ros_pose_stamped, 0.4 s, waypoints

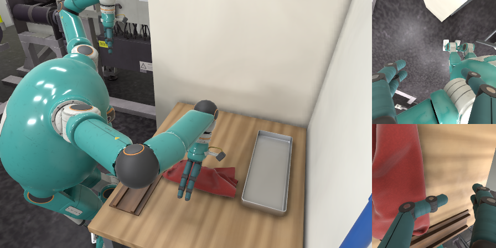R 385 -398 910, -25 -33 -91, -53 -74 41, 48, tips 0 15 129, 12 80 144, -12 80 144. L 197 327 1101, -10 -1 -99, -1 -100 1, 106, tips 0 62 145, 12 -61 146, -12 -61 146. Base. Camera 209 -950 1583, 21 77 -60, 97 -26 1
right_pose: {position: {x: 0.3847, y: -0.3981, z: 0.9098}, orientation: {x: 0.930, y: -0.300, z: -0.068, w: 0.198}}
right_gripper: {position: 0.0480}
right_thumb: {thumb_x: 0.0000, thumb_y: 0.0145, thumb_z: 0.1286}
right_index: {index_x: 0.0115, index_y: 0.0797, index_z: 0.1443}
right_middle: {middle_x: -0.0115, middle_y: 0.0796, middle_z: 0.1442}
left_pose: {position: {x: 0.1970, y: 0.3273, z: 1.1014}, orientation: {x: 0.999, y: -0.004, z: -0.050, w: 0.005}}
left_gripper: {position: 0.1065}
left_thumb: {thumb_x: 0.0000, thumb_y: 0.0622, thumb_z: 0.1453}
left_index: {index_x: 0.0115, index_y: -0.0615, index_z: 0.1461}
left_middle: {middle_x: -0.0115, middle_y: -0.0613, middle_z: 0.1463}
base: {forward: 0.0000, left: 0.0000, turn_left: 0.000}

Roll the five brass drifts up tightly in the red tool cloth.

right_pose: {position: {x: 0.3858, y: -0.3976, z: 0.8881}, orientation: {x: 0.931, y: -0.300, z: -0.068, w: 0.198}}
right_gripper: {position: 0.0482}
right_thumb: {thumb_x: 0.0000, thumb_y: 0.0139, thumb_z: 0.1291}
right_index: {index_x: 0.0115, index_y: 0.0796, index_z: 0.1444}
right_middle: {middle_x: -0.0115, middle_y: 0.0792, middle_z: 0.1440}
left_pose: {position: {x: 0.1971, y: 0.3275, z: 1.1010}, orientation: {x: 0.999, y: -0.004, z: -0.050, w: 0.005}}
left_gripper: {position: 0.1069}
left_thumb: {thumb_x: 0.0000, thumb_y: 0.0629, thumb_z: 0.1451}
left_index: {index_x: 0.0115, index_y: -0.0609, index_z: 0.1465}
left_middle: {middle_x: -0.0115, middle_y: -0.0613, middle_z: 0.1462}
base: {forward: 0.0000, left: 0.0001, turn_left: 0.000}
